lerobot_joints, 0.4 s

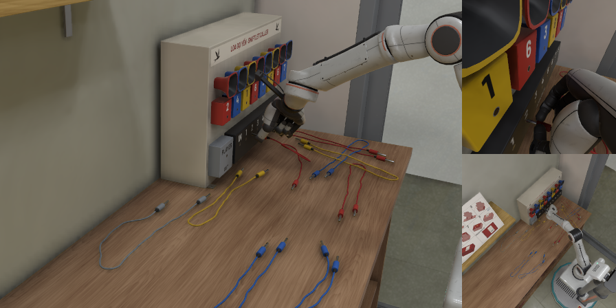R joints 17 32 90 -65 33 113, 785 -290 74, 50 5 -86, 10 -99 0, 0, tips 21 52 154, 26 78 157, 9 64 89, -14 61 80, -31 59 73. Torso joints 425. Base. Camera 173 1243 684, 39 -84 -37, -90 -43 4
{"j1.pos": 16.9, "j2.pos": 32.2, "j3.pos": 89.8, "j4.pos": -65.4, "j5.pos": 33.4, "j6.pos": 113.3, "grip.pos": 0, "thumb_x.pos": 20.8, "thumb_y.pos": 51.9, "thumb_z.pos": 153.6, "index_x.pos": 26.0, "index_y.pos": 78.3, "index_z.pos": 156.7, "middle_x.pos": 9.2, "middle_y.pos": 64.1, "middle_z.pos": 89.4, "ring_x.pos": -14.0, "ring_y.pos": 60.9, "ring_z.pos": 79.9, "little_x.pos": -30.9, "little_y.pos": 59.4, "little_z.pos": 72.6, "t1.pos": 424.8, "forward.pos": 0.0, "left.pos": 0.0, "turn_left.pos": 0.0}

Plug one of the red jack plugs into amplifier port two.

{"j1.pos": 16.4, "j2.pos": 34.3, "j3.pos": 86.5, "j4.pos": -64.1, "j5.pos": 34.1, "j6.pos": 111.4, "grip.pos": 0, "thumb_x.pos": 27.8, "thumb_y.pos": 74.9, "thumb_z.pos": 142.6, "index_x.pos": 31.0, "index_y.pos": 57.1, "index_z.pos": 142.8, "middle_x.pos": 9.2, "middle_y.pos": 63.6, "middle_z.pos": 89.6, "ring_x.pos": -14.4, "ring_y.pos": 61.2, "ring_z.pos": 79.6, "little_x.pos": -30.3, "little_y.pos": 59.4, "little_z.pos": 72.8, "t1.pos": 424.6, "forward.pos": 0.2, "left.pos": -0.1, "turn_left.pos": 0.0}
